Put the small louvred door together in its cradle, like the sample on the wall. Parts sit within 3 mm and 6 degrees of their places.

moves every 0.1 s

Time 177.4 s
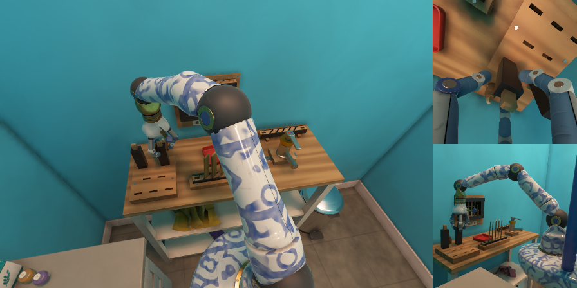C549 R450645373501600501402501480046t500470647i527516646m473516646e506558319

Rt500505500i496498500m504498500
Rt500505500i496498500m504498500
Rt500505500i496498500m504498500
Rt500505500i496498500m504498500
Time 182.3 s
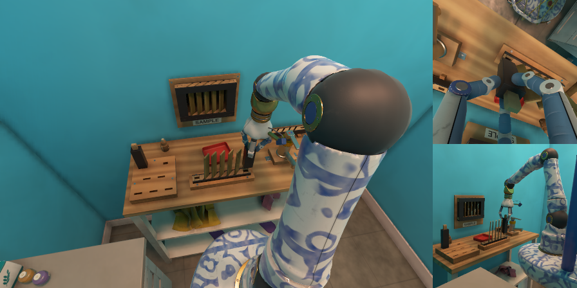C549 R533636364498600501402498482022t500485645i518510646m481511646e539536291

hold
R499501499499501501500i489498496
R499503499498501502500
R500503500498501501500
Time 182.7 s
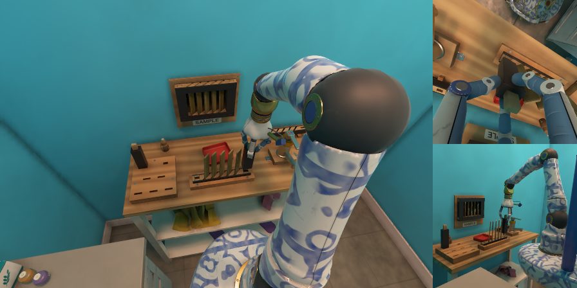C549 R533636363496600499402496483022t500485645i519510646m481511646e539537292

R500503500i488497495
R500504499
R500504499
R500504500i488498496
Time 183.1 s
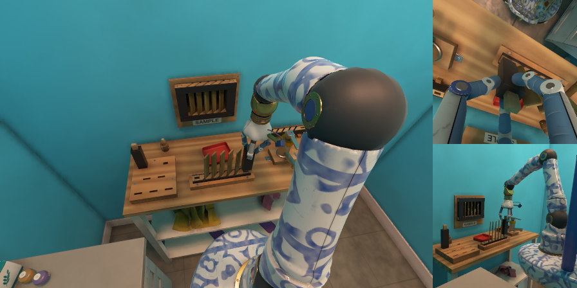C549 R533638363496600498401496484022t500485645i518510646m481511646e540537293

R500505500
R500507500
R500509500
R500508500
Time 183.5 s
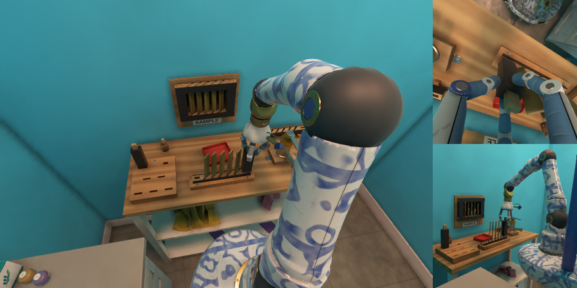C549 R533641363496600498401496484022t500485645i518510646m481511646e540538295

R500507499
Rt500501499
R500501500
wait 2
Rt500501500i491498497m508498497
Ri497499499m503499499
Rt500499500i501500500m499500500
Rt500499500i501501500m499501500
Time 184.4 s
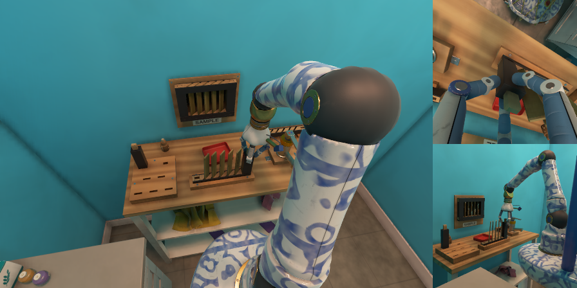C549 R533643363496600498401496484025t500484645i520510646m480511646e540538295

Rt500498500i501502500m499501500
Rt500497500i502502500m498502500
Rt500492500i505504500m495504500
Rt500486501i510506500m490507500
Rt500485501
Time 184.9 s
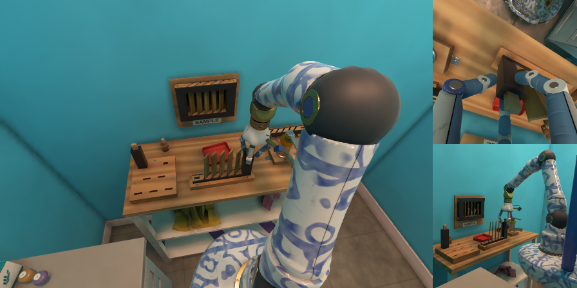C549 R533643363496600498401496484037t500476646i524514646m475514646e540538295

Rm495503500
hold
Ri501501500
hold
hold
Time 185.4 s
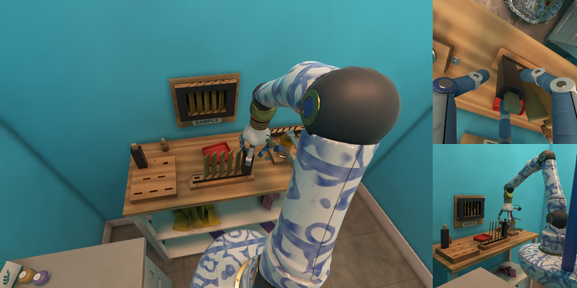C549 R533643363496600498401496484053t500465646i530517646m470517646e540538295

R500492500
R500484500
R500479500
R500477500499501500500
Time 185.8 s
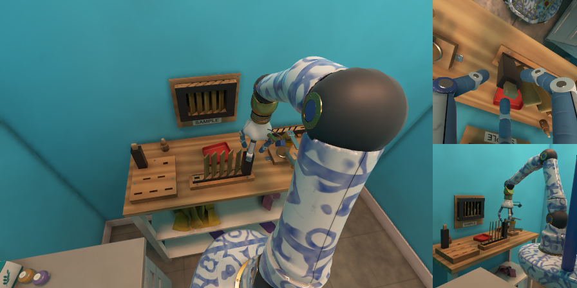C549 R533636363496600498401496484053t500465646i530517646m470517646e539537293

R499474500499506500500
R497473500500513500500
R488477501500519500500
R477484502500524500500
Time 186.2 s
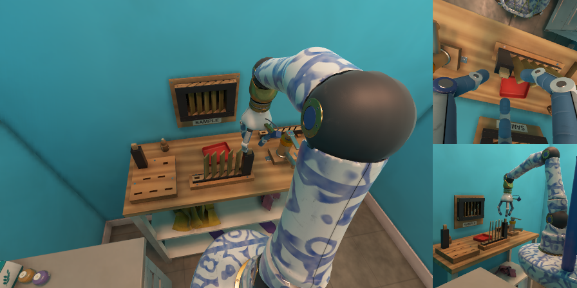C549 R529625363496600499400496507053t500465646i530517646m470517646e537535288

R464492503500530500500
R453498502499535499500
R444500503499540499500
R440501504500544500500
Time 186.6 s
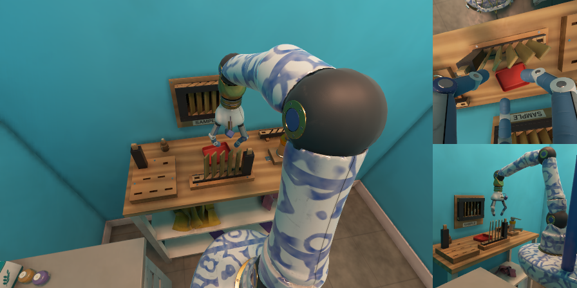C549 R507624364498600500419499559053t500465646i530517646m470517646e533536290

R439501504500545500500
R439501503500545500500
R440501503500546500500
R441502503500546500500
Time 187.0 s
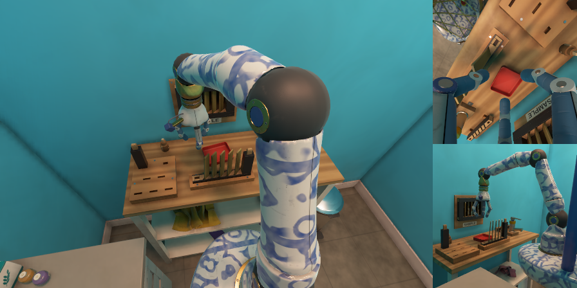C549 R481625365500600500476500597053t500465646i530517646m470517646e524540298

R442503504500545501500
R445504504500545501500
R446504503501546501500
R446505503501546501500
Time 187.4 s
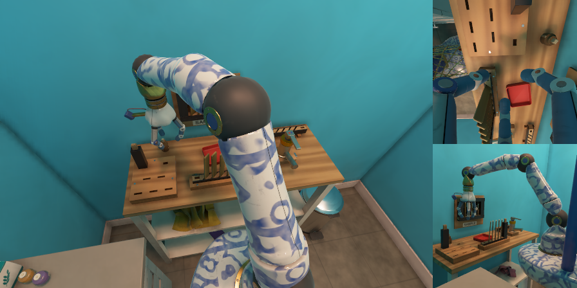C549 R456626367501600500544500590053t500465646i530517646m470517646e510547306

R446505503501545501500
R446504504501545501500
R448504504501544501500
R452504503501541501500
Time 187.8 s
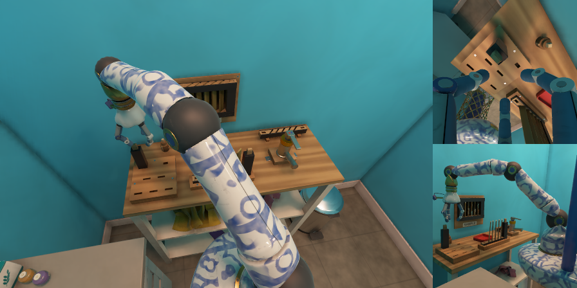C549 R433628368501600500590499543053t500465646i530517646m470517646e492559310

R464504502501530501500
R478503502501519501500
R491500501500509501500
hold
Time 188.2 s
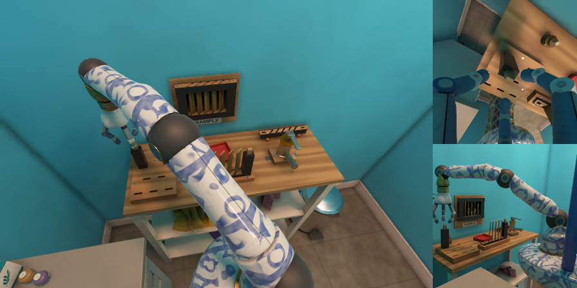C549 R424629368501600500598499519053t500465646i530517646m470517646e483569312

R500500501
hold
hold
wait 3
R501499500
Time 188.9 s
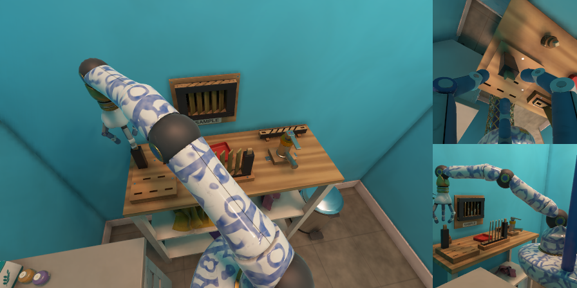C549 R424629368500600500598500519053t500465646i530517646m470517646e483569313

hold
hold
hold
R500504500500501500500
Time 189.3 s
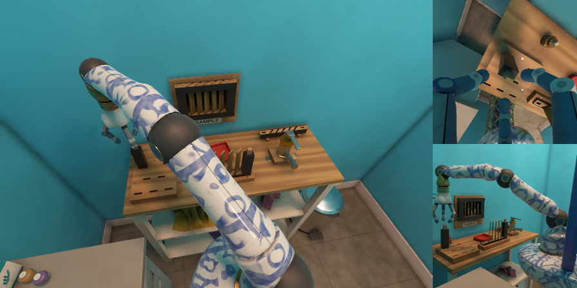C549 R424629368500600500598500519053t500465646i530517646m470517646e483569313

R501510501
R501516501
R501521501
R501524500
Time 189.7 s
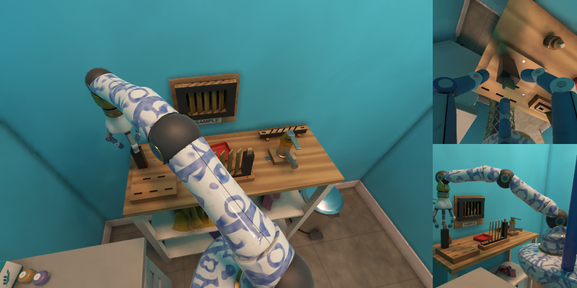C549 R424637369501600500598499518053t500465646i530517646m470517646e483570313

R501524500
R500518500
R500512500
R500506500
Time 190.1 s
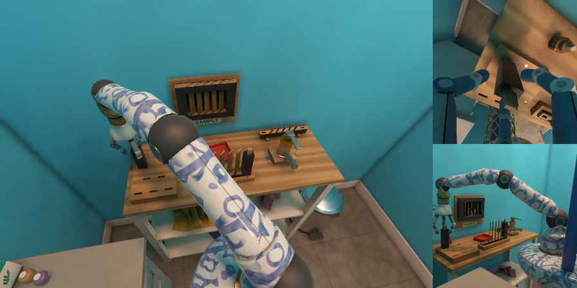C549 R425645369501600500598499518053t500465646i530517646m470517646e483570313

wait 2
Rt500502500i498499500m502499500
Rt500504500i496498500m503498500
Rt500504500m503498500
Rt500504500i496498500m503498500
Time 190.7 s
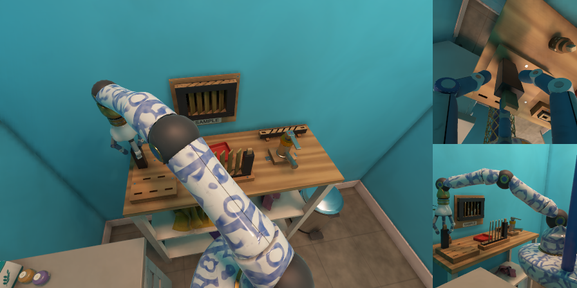C549 R424645369500600500598500518046t500469646i527516646m473516646e483571313

Rt500504500i496498500m503498500
Rt500504500i496498500m503498500
Rt500504500i496497500m503498500
Rt500504500i496497500m503498500
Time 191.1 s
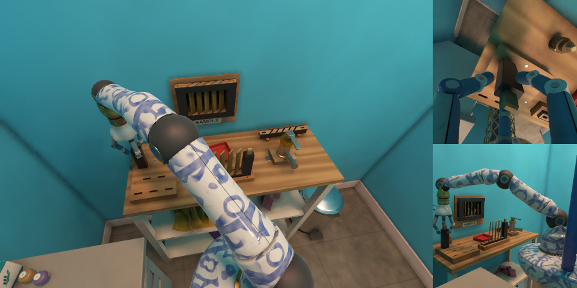C549 R424645369500600500598500518037t500474646i523513646m476514646e483571313

Rt500504500i496497500m503498500
Rt500504500i496498500m503498500
Rt500504500i496498500m503498500
Rt500504500i496498500m503498500
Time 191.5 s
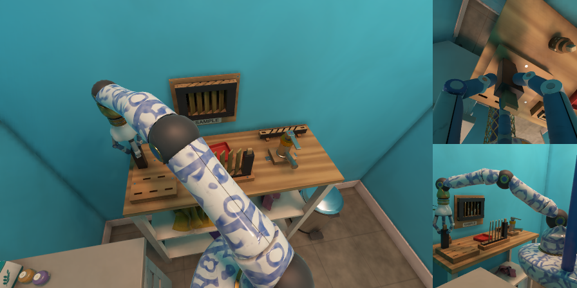C549 R424645369500600500598500518029t500479646i519511647m479512646e483571313

Rt500504500i499500500m504498500
Rt500504500m499501500
Rt500504500
Rt500501500i496498499m503499499
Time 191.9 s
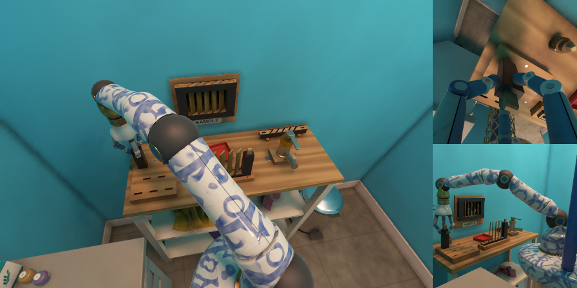C549 R424645369500600500598500518027t500483646i519511647m478512647e483571313

Rt500503498i492495496m508496497
Ri493496497m508496498
Rt500503498i493497497
Rm507497498
hold
Rt500503499
hold
R500499500
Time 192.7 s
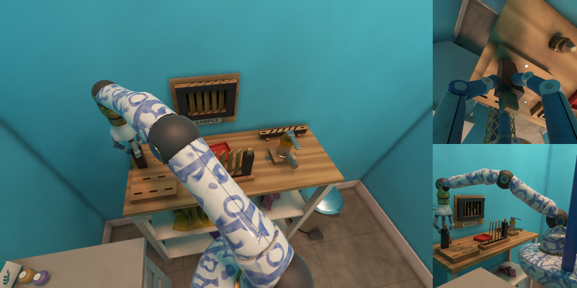C549 R424645369500600500598500518024t500483646i518509646m480510646e483571313

R500493500
R500486500
R501480500
R502476499
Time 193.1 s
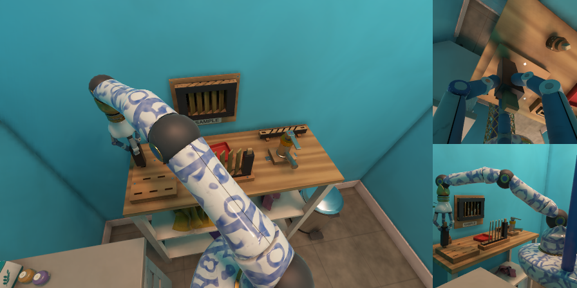C549 R425640369500600500598500518024t500483646i518509646m480510647e483570313

R506470498t500504498i492497497m508496497
R513467497t500505498i491496497m509495496e514484497
R525475494i490496496m510495496e522474493
R537487492499500500500
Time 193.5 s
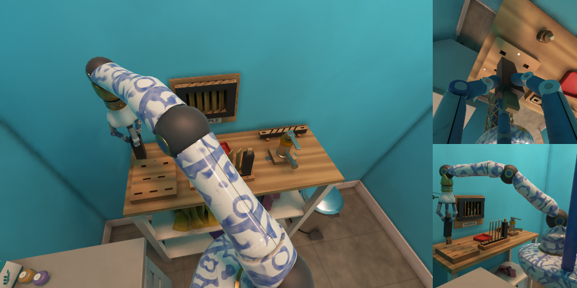C549 R431627367500600500598500518023t500484645i518509646m480510646e489562311

R544495489
R549499487
R551501487
R552502488499501500500
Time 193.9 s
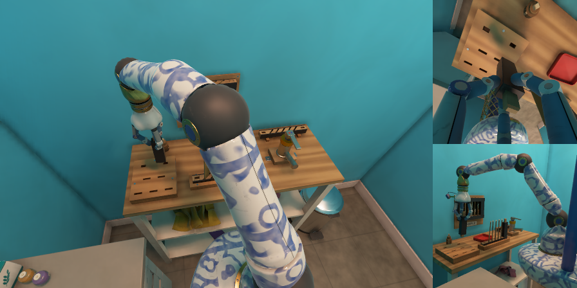C549 R452627362499600500598501519023t500484645i518509646m480509646e504547302

R552502488
R550503487499500499500
R543508487
R534514488499500499500
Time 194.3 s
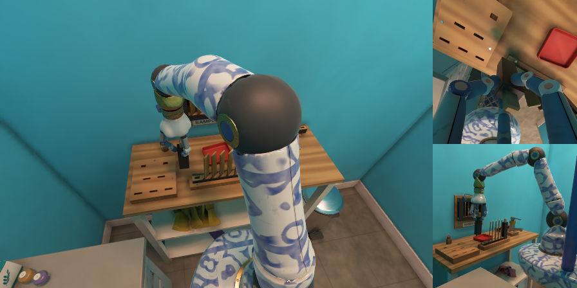C549 R473629357499600499598501518023t500484645i518509646m480509646e515539293

R523514490
R514512492
R507507496
hold
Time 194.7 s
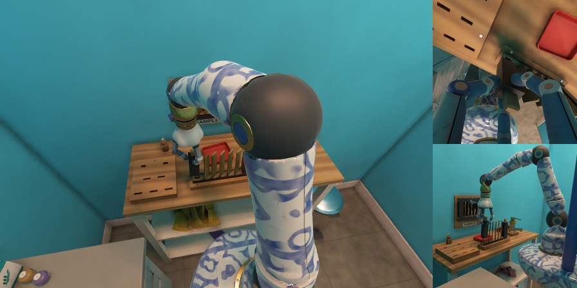C549 R480634353500600499598501518023t500484645i518509646m480509646e518538291

hold
hold
hold
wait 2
R500502501500500498500
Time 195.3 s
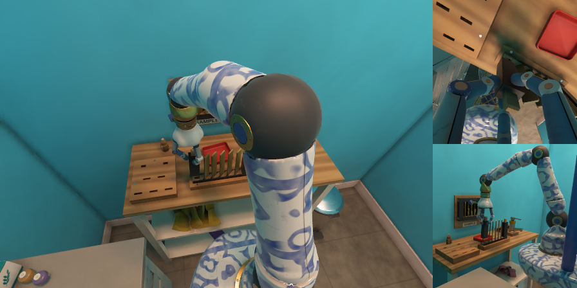C549 R480634354500600499598500518023t500484645i518509646m480509646e518538291

R500505502501500496500
R500507501501500496500
R500506500
R500505500m511496495
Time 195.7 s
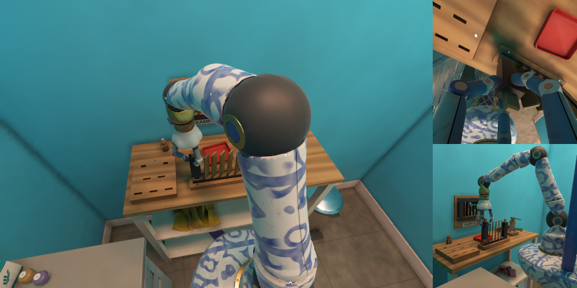C549 R481637354505600500598495518023t500484645i518509646m480509646e516539292

R500505500
R500505500
R500505500
R500507500
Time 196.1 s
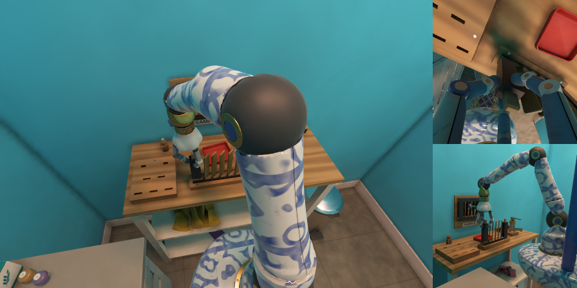C549 R480640354505600500598495518022t500484645i518509646m480509646e516539293

R500508500
R500508500
R500507500
R501504500
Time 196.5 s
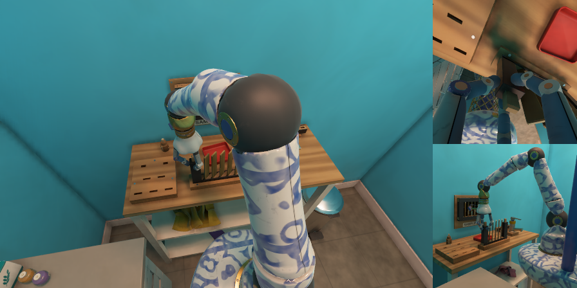C549 R480643354505600500598495518022t500484645i518509646m480509646e515540295

hold
R500501500
hold
hold
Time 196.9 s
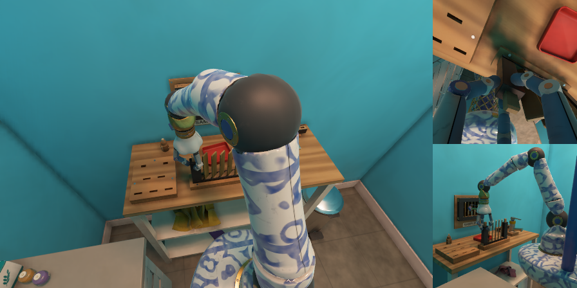C549 R480643354505600500598495518022t500484645i518508646m480509646e515540295

Rt500503499i492496497m509498497
Rt500501500i497498499m504499499
Rt500499500i500501500m499500500
Rt500499500i501501500
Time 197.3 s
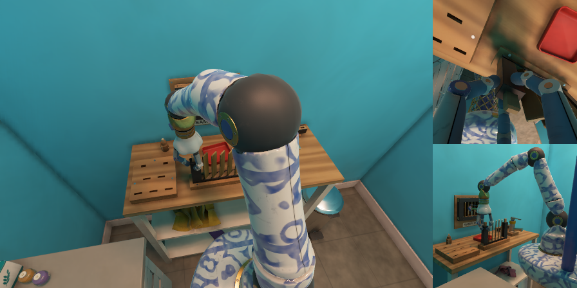C549 R480643354505600500598495518024t500483646i519508647m479509646e515540295

Rt500498500i501502500m498501500
Rt500497500i502502500
Rt500495500i504503500m496503500
Rt500488500i508506500m492507500
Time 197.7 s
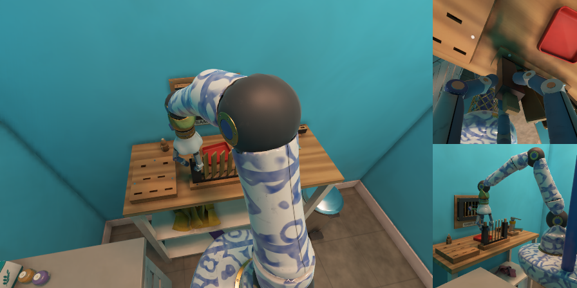C549 R481643354505600500598495518031t500479646i521511647m477511646e515540295

Rt500485501i510507500m490508500
Rm493506500
Rm497502500
hold
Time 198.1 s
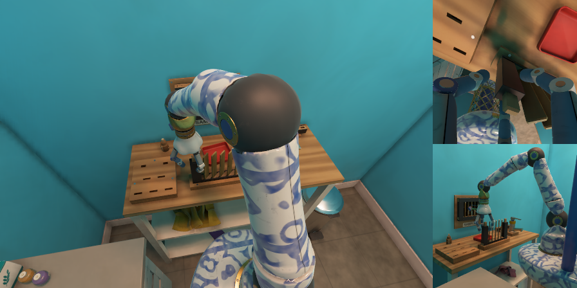C549 R481643354505600500598495518054t500466647i530517647m469517646e515540295

Rm501500500
hold
hold
hold
